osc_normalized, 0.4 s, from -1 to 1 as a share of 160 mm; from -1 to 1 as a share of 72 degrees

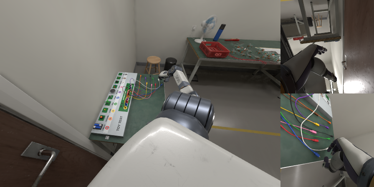R 326 -798 801, -2 -27 -96, 100 -8 1, 10, tips 18 29 106, 18 64 108, 6 43 74, -10 41 66, -22 39 60. L 92 277 736, 68 -20 70, -24 85 47, 96, tips 15 12 123, 21 -106 124, 4 -106 125, -13 -107 122, -28 -104 102. Base. Head -55 48. Camera 95 -65 1430, 38 -54 -75, -82 -57 0

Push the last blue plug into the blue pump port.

[0.002, 0.002, -0.017, 0.000, 0.000, 0.000, 0.79, 0.000, 0.000, 0.000, 0.000, 0.000, 0.000, 0.000, 0.000, 0.000, 0.000, 0.000, 0.000, 0.000, 0.000, 0.000, 0.000, 0.000, 0.000, 0.000, 0.000, 0.000, -1.00, 0.000, 0.000, 0.000, 0.000, 0.000, 0.000, 0.000, 0.000, 0.000, 0.000, 0.000, 0.000, 0.000, 0.000, 0.000, 0.000, 0.000, 0.000, 0.000, 0.000]
